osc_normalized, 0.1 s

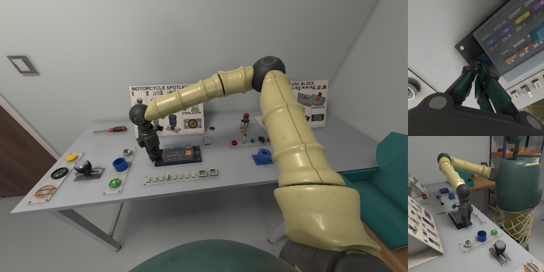R 650 40 33, 0 0 -100, -92 -40 0, 7. Base. Head -20 39. Camera 131 -30 535, 73 -27 -63, -34 -94 0

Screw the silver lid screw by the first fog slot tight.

[0.024, -0.001, 0.000, -0.007, -0.008, -0.328, 1.00, 0.000, 0.000, 0.000, 0.000, 0.000]
